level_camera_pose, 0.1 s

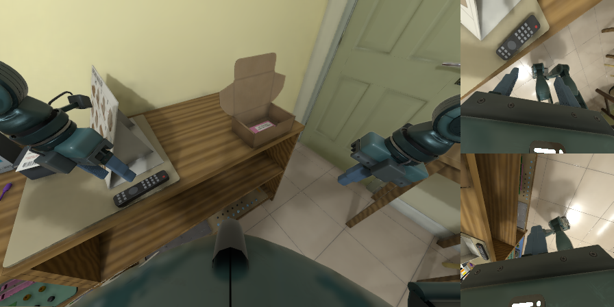R 287 318 226, -27 95 16, 82 31 -48, 0. L -259 276 210, 20 97 11, 96 -17 -21, 72. Base. Head 0 45. Camera 1260, 0 71 71, 100 0 0
R572580306473595516582531452000 L435569303520597511596483479072 B500500500 E500500

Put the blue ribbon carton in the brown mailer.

L435569302 B486535471
